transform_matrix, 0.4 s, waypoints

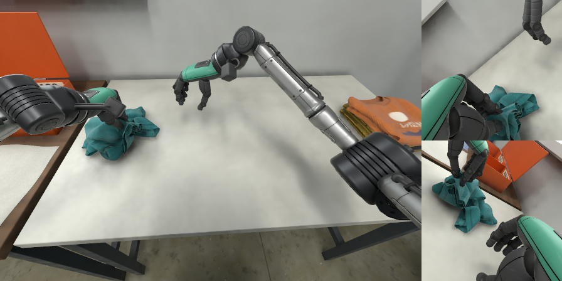R 608 18 109, 5 17 -98, 32 93 18, 41, tips 15 19 125, 21 75 125, 4 76 126, -13 76 121, -28 78 109. L 539 200 105, 24 -3 -97, -97 7 -24, 0, tips 15 -38 125, 24 -51 126, 4 -52 125, -12 -47 122, -28 -49 109. Base. Head -4 36. Camera 175 -6 423, 67 -6 -74, -7 -100 1
right matrix: -0.947 0.318 0.049 0.608 0.322 0.931 0.174 0.018 0.010 0.181 -0.983 0.109; gripper: 0.041; thumb: 0.015 0.019 0.125; index: 0.021 0.075 0.125; middle: 0.004 0.076 0.126; ring: -0.013 0.076 0.121; little: -0.028 0.078 0.109
left matrix: -0.071 -0.969 0.238 0.539 -0.997 0.066 -0.026 0.200 0.009 -0.239 -0.971 0.105; gripper: 0.000; thumb: 0.015 -0.038 0.125; index: 0.024 -0.051 0.126; middle: 0.004 -0.052 0.125; ring: -0.012 -0.047 0.122; little: -0.028 -0.049 0.109
base: 0.000 0.000 0.000
head: -0.068 0.630

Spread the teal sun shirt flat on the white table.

right matrix: -0.947 0.318 0.049 0.608 0.322 0.931 0.174 0.018 0.010 0.181 -0.984 0.109; gripper: 0.042; thumb: 0.015 0.018 0.125; little: -0.027 0.078 0.109
left matrix: -0.135 -0.932 0.335 0.555 -0.991 0.124 -0.056 0.192 0.011 -0.340 -0.941 0.166; thumb: 0.018 -0.061 0.116; index: 0.020 -0.038 0.121; middle: 0.005 -0.046 0.122; little: -0.027 -0.049 0.109
